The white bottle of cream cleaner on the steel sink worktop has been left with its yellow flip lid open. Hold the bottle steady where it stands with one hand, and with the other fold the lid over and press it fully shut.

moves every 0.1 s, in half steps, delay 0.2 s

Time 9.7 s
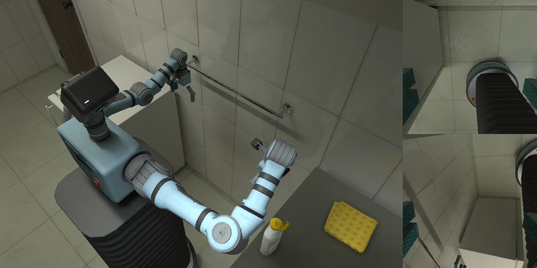C549 R545711392501590543424529442120e509686327 L466761541500600500573500431120e426720499

hold
R500502516507506505500
R503506540518514511500
R506508556527520516500
R507508560530522519500e518540511
R508506559528522521500e509524508
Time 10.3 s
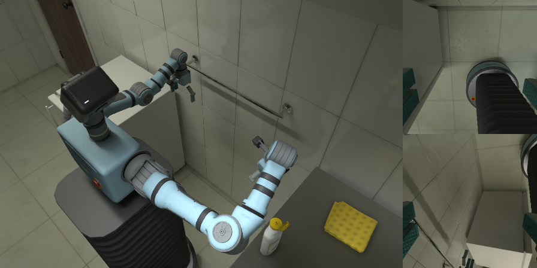C549 R545713397500587549419528449120e509687327 L466761541500600500573500431120e426720499

R508504556528522521500e511526509
R510502555528522521500e511532509
R510502555528522521500e507522508
R511502553528524521500e504508505
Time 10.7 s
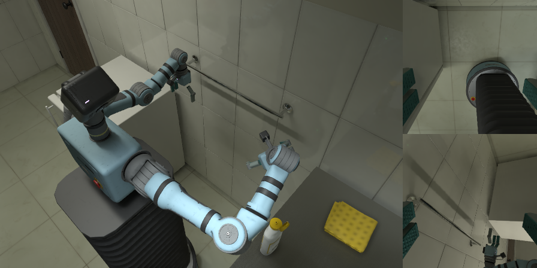C549 R546714409496575566408523468120e512693329 L467761541500600500573500431120e426720499

R512502551527524522500e503506503
R512502548527522522500e503512503
R513500549528522521500e504520505
R513502546528522521500
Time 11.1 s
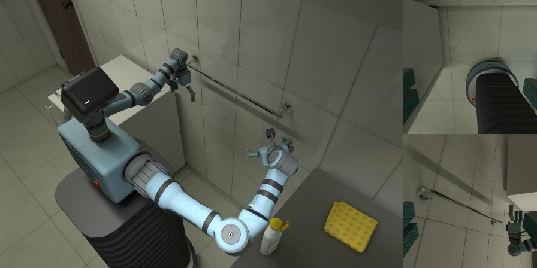C549 R548715420496561579401510487120e513697330 L466761541500600500573500431120e427720499

R512504545527522522500
R511504541527522522500
R511504538527522522500
R511506535528522521500
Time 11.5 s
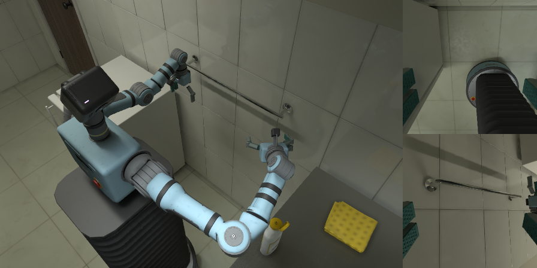C549 R550716429501545589400495503120e514703331 L466761541500600500573500431120e426720499

R510506533528522521500
R508506528528522521500
R506504526528520521500
R505506522528520521500
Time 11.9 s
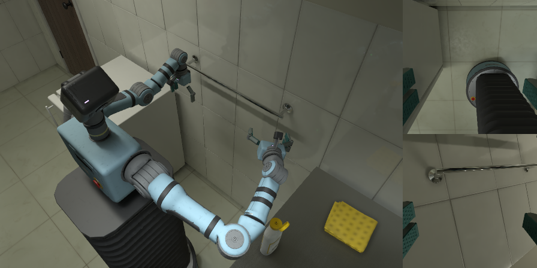C549 R552717436509528596404477516120e513710332 L466761541500600500573500431120e426720499

R504506517528520521500
R502506511530520519500
R501504507531518521500
R501504502531516521500
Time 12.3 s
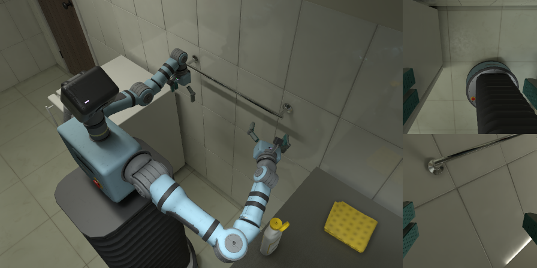C549 R553719440520510597412458523120e511718333 L466761541500600500573500431120e426720499

R500504497531516521500
R500504494530518519500
R498504491530518519500
R497504487531516518500
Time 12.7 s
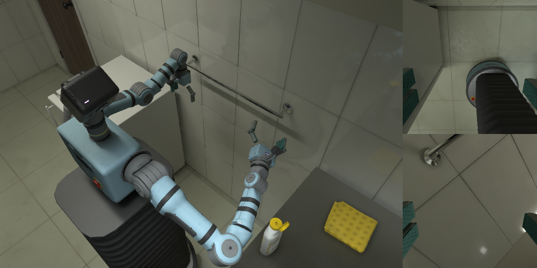C549 R553720440532493595423440521120e508727333 L466761541500600500573500431120e426720499

R497504484533516517500
R497504479533514517500
R496504477533514517500
R496506474534514518500
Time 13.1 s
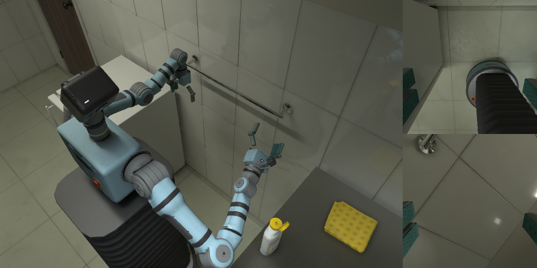C549 R553721437545477586435426515120e502736333 L466761541500600500573500431120e426720499

R495506470534514518500
R495508467533514517500
R495508467533514517500
R494512466533514517500
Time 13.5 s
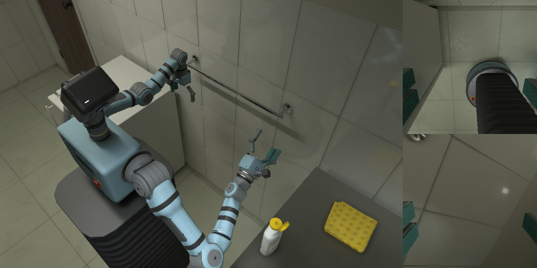C549 R552722432556466576445416503120e494745334 L466761541500600500573500431120e426720499

R494512463533514517500
R493514461534514515500
R493516461534514515500
R492518460536514517500
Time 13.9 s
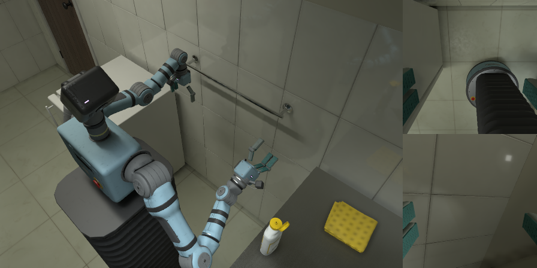C549 R551724423569458559457411486120e485752336 L466761541500600500573500431120e426720499

R492518460536514517500
R492518460534514515500
R492520460536514514500
R492522460536514514500
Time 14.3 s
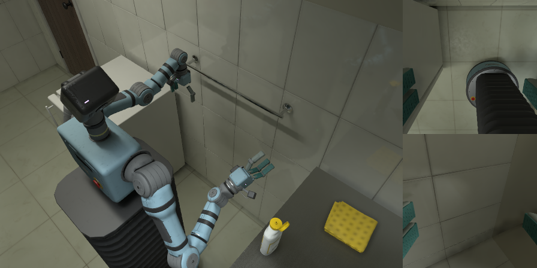C549 R550728415580455540467412467120e475759339 L466761541500600500573500431120e426720499

R490524461536512514500
R489524459536512514500
R489524459536512514500
R490524461536514514500
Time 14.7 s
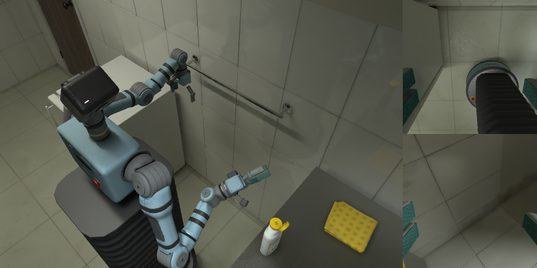C549 R548733406587456521472420447120e465763344 L466761541500600500573500431120e426720499

R490524461536514511500
R490526461536512511500
R490526461536512511500
R490526461539514512500
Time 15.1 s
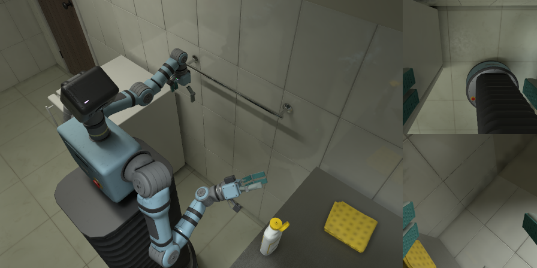C549 R545738397592462502474433430120e457766348 L466761541500600500573500431120e426720499

R489528462538514510500
R490530464536514511500
R489530465536514511500
R489530465536514511500
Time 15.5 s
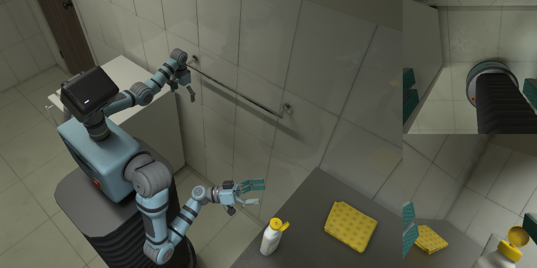C549 R543744389595472484472452417120e452767350 L466761541500600500573500431120e426720499

R487530466535514510500
R485532468538516510500
R484534469536516511500
R489526478525512508500
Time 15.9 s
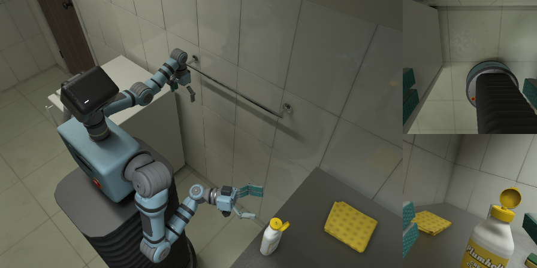C549 R540750381594485469466473410120e449767352 L466761541500600500573500431120e426720499

R497512490511506504500
hold
R501500502
hold
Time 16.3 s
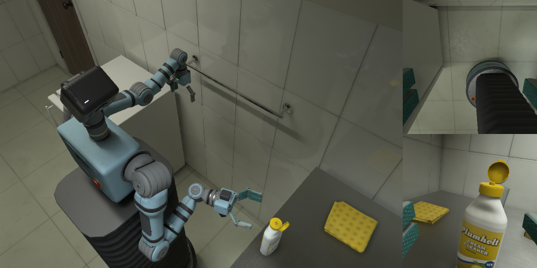C549 R538755377592495461461485409120e448767353 L466761541500600500573500431120e426720499

R505508493504504505500
R511522482513508512500
R519532476520512517500
R523536472523516520500
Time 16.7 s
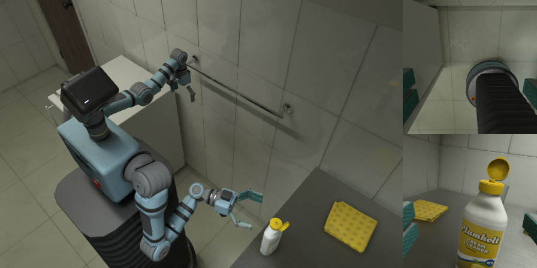C549 R539756376591498459460486410120e449768353 L466761541500600500573500431120e426720499

R523534472521518521500
R522530473522516523500
R523528475524516522500
R523524478524516522500
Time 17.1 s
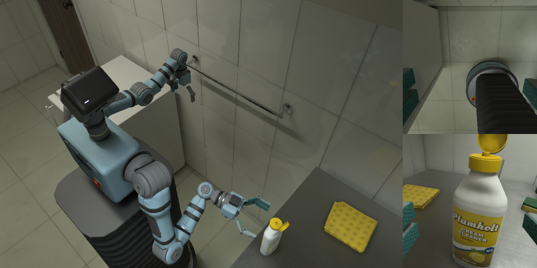C549 R544762371587514452453493412120e460767350 L466761541500600500573500431120e426720499

R523522478522518523500
R521518479522518523460
R521514479517512517460
R523512480509506511460
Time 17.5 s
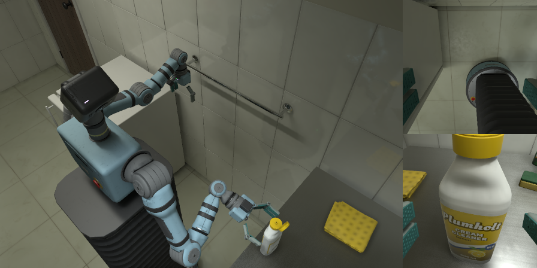C549 R549768365575538446442499418120e476762346 L466761541500600500573500431120e426720499

R518508484504502505460
R508502493501500502460
R499500498500500500460
R498500501500500500490
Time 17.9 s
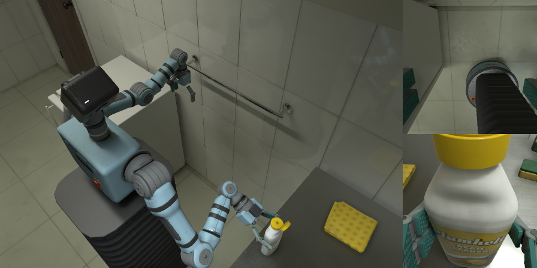C549 R554771362570546445438500421078e486755341 L466761541500600500573500431120e426720499

R500500500500500500490
R500500500500498500490
hold
R500500500500500500500
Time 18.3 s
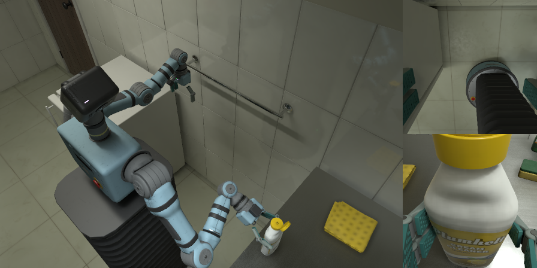C549 R554771362570545445438500421078e486755341 L466761541500600500573500431120e426720499

hold
hold
R501488504500498500500 L506492498500504497500
R505470515500494500500 L519480494499510493489
R507452539500484500500 L529470491501516489500
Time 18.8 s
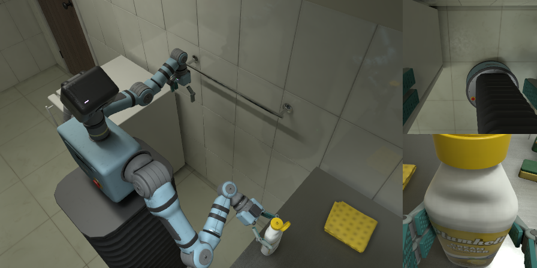C549 R554771362570545445439500421078e486755340 L466761541500600500573500431120e426720499

R509440569502472499500 L535462489501520486475
R509442587500464497500 L535458489501520483500
R507450594500460497500 L535456489501522483477
R504460594500460497500 L536456487501522483500
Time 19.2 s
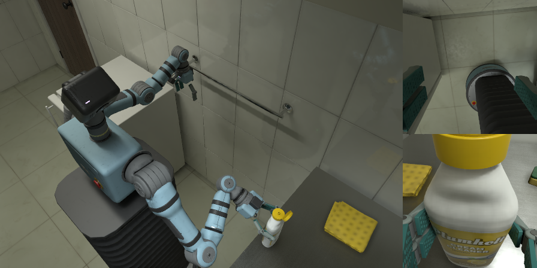C549 R555765367574547451446499416078e489755344 L471757539506600500566496425105e428718499

R501464594502460496500 L537456484500522482468
R498466593502460496500 L535456483500522482500
R493468596502458499500 L535456483501522483469
R488470594502460499500 L534456481501522483500
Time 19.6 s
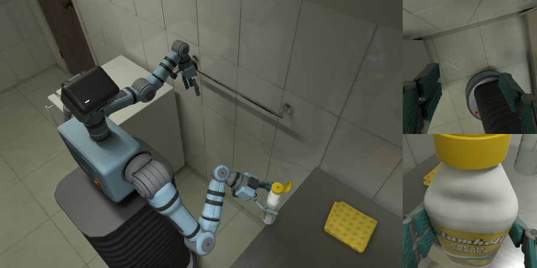C549 R556755389586546476474499403078e487761356 L481746536519598499551490414067e430714498

R486472594503460497500 L533456483503522482471
R483474594503460497500 L531456481502522480500
R481472595502458499500 L533454480502522480480
R477474593502458499500 L530456480503522482500
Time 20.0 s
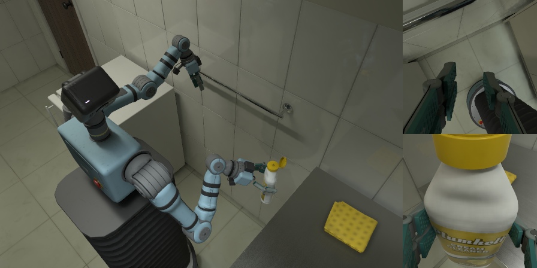C549 R554750409589546502502499400078e484765369 L489737533531595497534486407028e432709498

R474476593502458499500 L530454477503522482490
R470476591502458499500 L530454477502522480500
R469476590504460499500 L529456478502520480500
R466476590504460499500 L526456478502520480500
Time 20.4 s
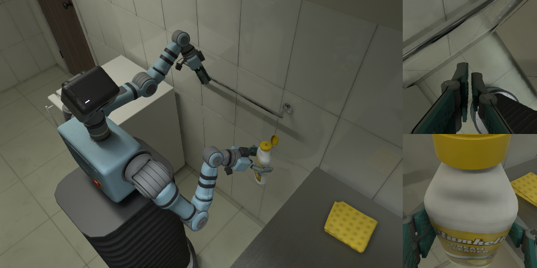C549 R550746428584546527531499405078e482766381 L496727528542590493516485403000e433705497

R463478589502458499500 L526454475503522482500
R461478586502458499500 L526456475503522482500
R457480585503458500500 L525456474503520482500
R455480583503460500500 L523456472502520480500
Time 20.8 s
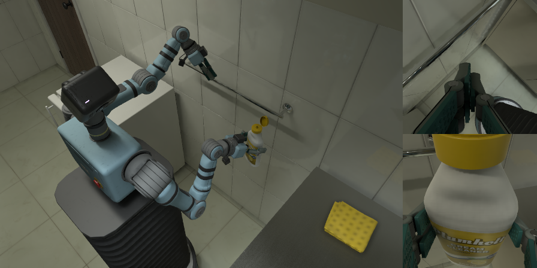C549 R544742445575546547554499416078e480765392 L502719524551585488501485401000e434701497

R454480582503460500500 L523456472503522479500
R450480580503458500500 L523456472503522479500
R447482580503458500500 L522458473504520480500
R444484577502460499500 L522458471504520480500
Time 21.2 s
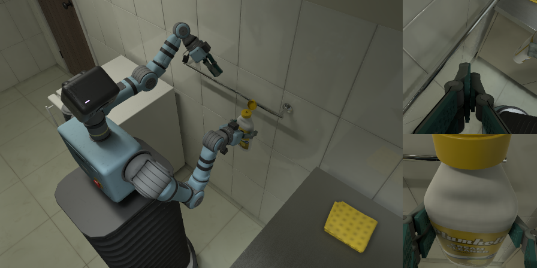C549 R534739465556546569578500437078e478762401 L508709518561577480482490402000e434696496

R445484574502460499500 L522458471503520479500
R447484564503464500500 L516462473501516483500
R453486553503468500500 L513468478501512486500
R468488533503478500500 L508478485502508490500
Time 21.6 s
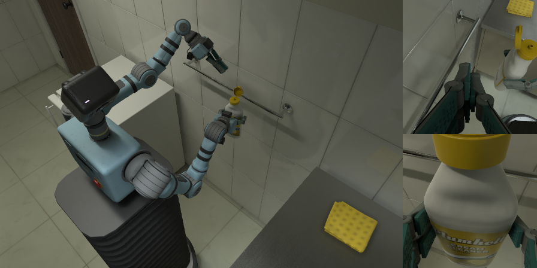C549 R523737481534546582592499462078e477759410 L514700512567569473466496406000e435692495

R485490513 L502490493500504494500
hold
hold
hold
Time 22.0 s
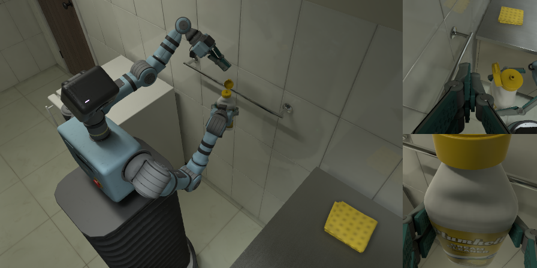C549 R517736489521546586597500477078e476756414 L516696509570565469460500408000e435689494

hold
hold
R496494498 L495498497
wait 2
L502500496
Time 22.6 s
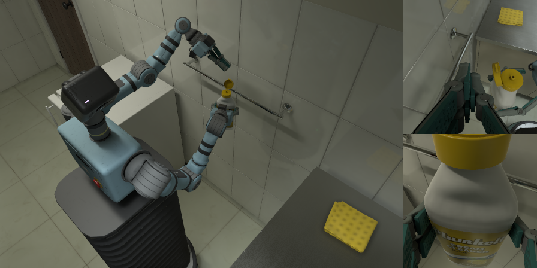C549 R517736489521546587597500477078e476756414 L516696509570564469460500408000e435690494

L518508487
L533516474
L529516460
L513512447
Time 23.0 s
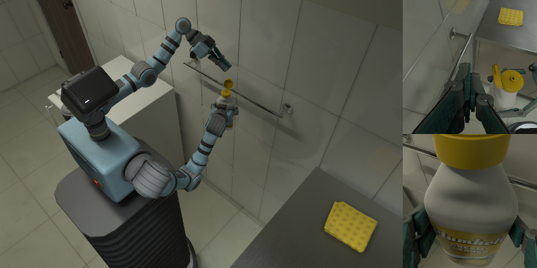C549 R516736489521546587597500477078e476756415 L517696508570564469460500408000e436690494

L496506446
L484500451
L481498456
L482500457
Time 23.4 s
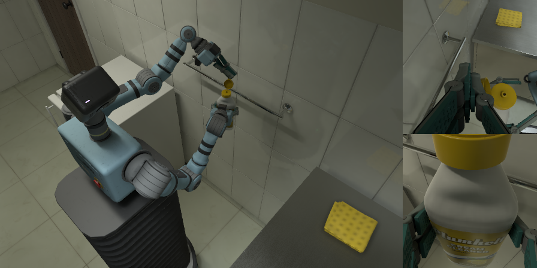C549 R517736489521546587597500477078e476756414 L521699499571564470461500408000e440697489

L483504459
L486508462
L488516471
L492522481
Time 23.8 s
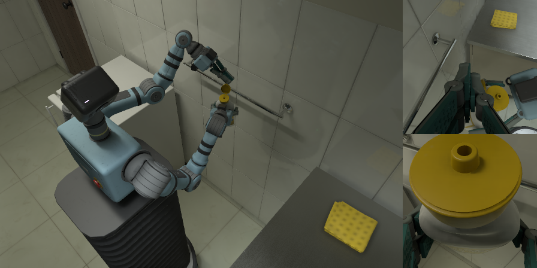C549 R516736489521545587597500477078e476756414 L518699490571564470461501408000e442705484

L494526490
L496530495
hold
hold
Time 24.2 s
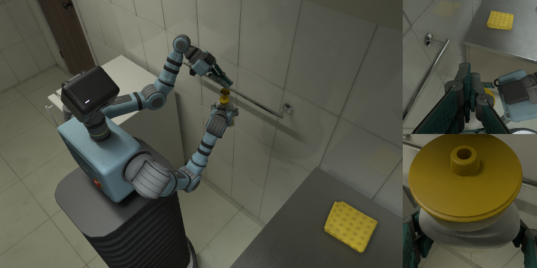C549 R517737489521546586597500477077e476757414 L516700486572563470461501408000e443710482

hold
hold
L492484507
R499496493502502499500 L484466519501500502510
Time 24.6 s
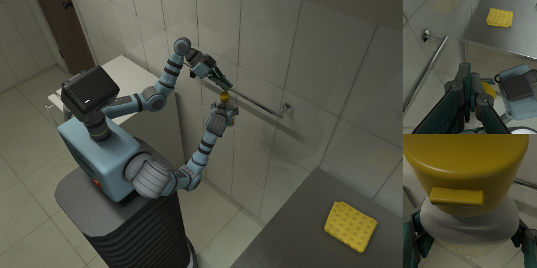C549 R517736490521546586597500477077e476756415 L516703486571564469460500408000e443712481

R516500479500510500500 L470462542
R537502463500520500500 L456470559502500499540
R555502445500530500500 L448482571500500500540
R563504433497536500500 L449492570500500500540
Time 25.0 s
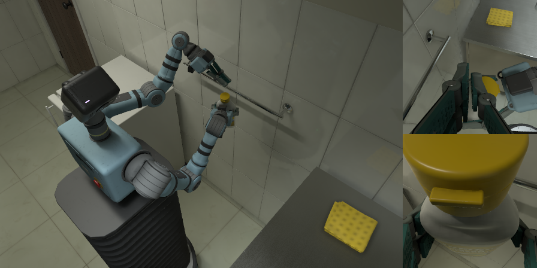C549 R518736488523545586597500474077e476757413 L513698490570565469460500408009e441707485

R565508426496540501500 L457498558500500500540
R564510421496542501500 L467500544500500500540
R562508418497542503500 L480500525500500500540
R556508415497540503500 L491498508500500500526
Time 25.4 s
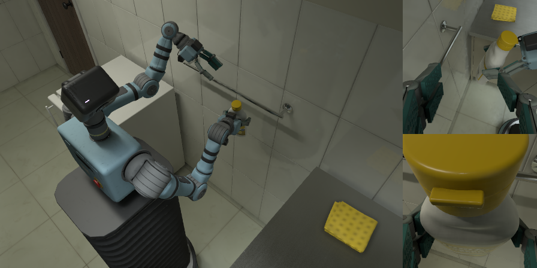C549 R531737475542546578588501452077e482759405 L503696504570564469460500408076e434705496

R553510415497540503500
R549512413495540504500
R547512410495542504500
R541512410495542504500
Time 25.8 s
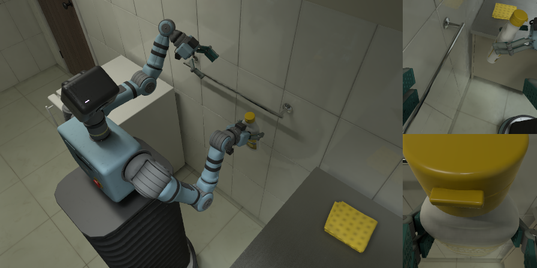C549 R543740458561549562571502429077e488761395 L500696508570564469460499408120e432705499

R535514409495542504500
R533514406495542504500
R529514404497540505500
R525514403497540505500
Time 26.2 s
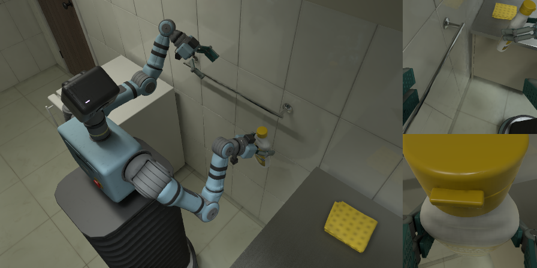C549 R553743440574553541547502412077e492760384 L501696508570564469460500408120e432705498

R519516399497542505500
R515518398498542507500
R511518399498542507500
R506518400497542505500
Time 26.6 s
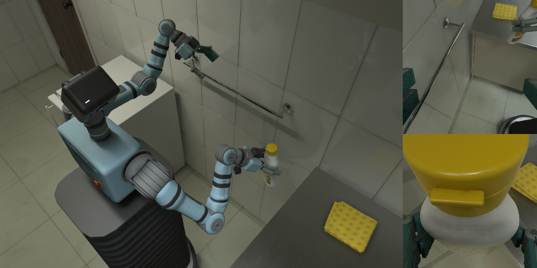C549 R559747420581556519521503402077e497758371 L501696507570564469460500408120e432705498

R501520397497542505500
R495522396498542504500
R491524394498542504500
R486526394498542504500
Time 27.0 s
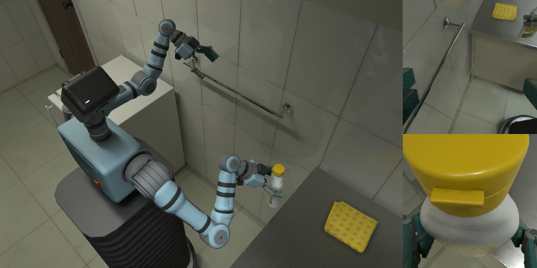C549 R561752400580560496492503400077e500752355 L501696508570564469460500408120e432705498

R478528395500542506500
R474532399498542504500
R474534411497536503500
R474532430497530503500
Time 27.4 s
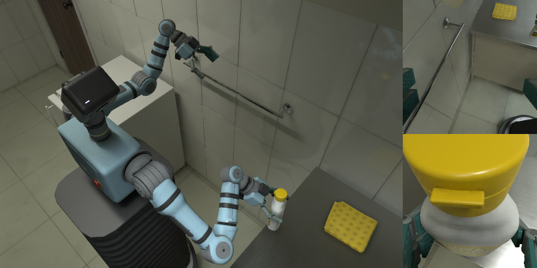C549 R559759378574562474464504407077e502740338 L501696507570564469460500408120e432705498

R482520457
R491504484498508501500
hold
hold
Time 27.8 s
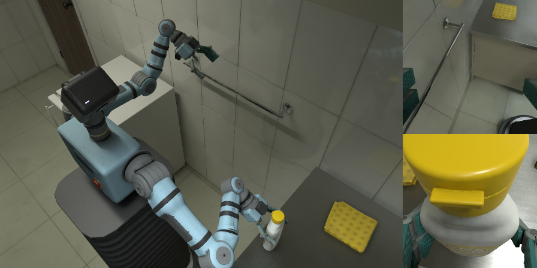C549 R555766364567563460447503415077e501731329 L501696507570564469460500408120e432705498

hold
hold
R493502495500502500500
R492510491500506500500
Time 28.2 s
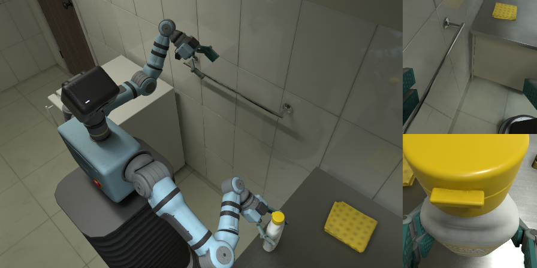C549 R555766364566563459445502416077e501731329 L501696507570564469460500408120e432705498

R491512489500506500500
R493512492501506502500
R495510497
R496508498500502500500
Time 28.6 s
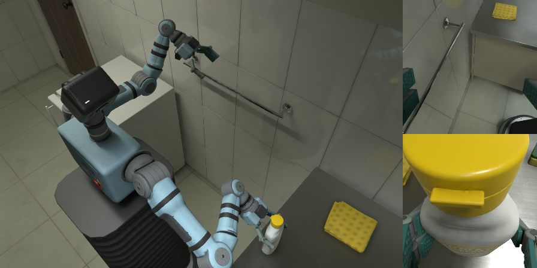C549 R554769362565563457443502418077e500733329 L501696507570564469460500408120e432705498

hold
R496498501
hold
hold
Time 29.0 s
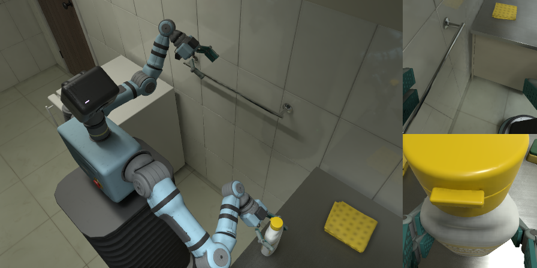C549 R554771361564563456441502419077e499735329 L500696507570564469460500408120e432705498

R498502501500500500540
R498502501500500500540
R498500501500500500540
R500498500500500500529
R500500500 L500500500
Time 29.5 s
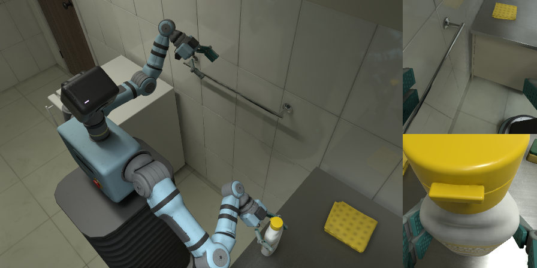C549 R554771361564563455441502419091e498735330 L500696507570564469460500408120e432705498

hold
R492500507499496496500
R477498517492492488500
R462494527486488480500
